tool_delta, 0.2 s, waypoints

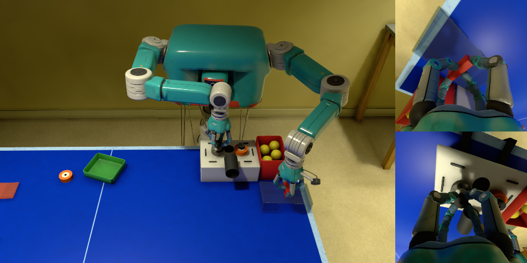R 77 874 949, 0 100 0, 88 0 -48, 20, tips 0 -16 122, 17 0 122, 0 17 122, -17 0 122. L 309 933 777, -1 100 -1, -1 -1 -100, 49, tips 0 29 122, 14 0 117, 0 -33 122, -9 0 114. Base. Camera 1773, 0 65 76, 100 0 0

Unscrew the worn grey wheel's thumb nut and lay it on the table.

R500500498500500500485t500516491i475499485m501477486r523499486 L500500500500500500485t500469484i480491487m492551461r528499462 B500500500
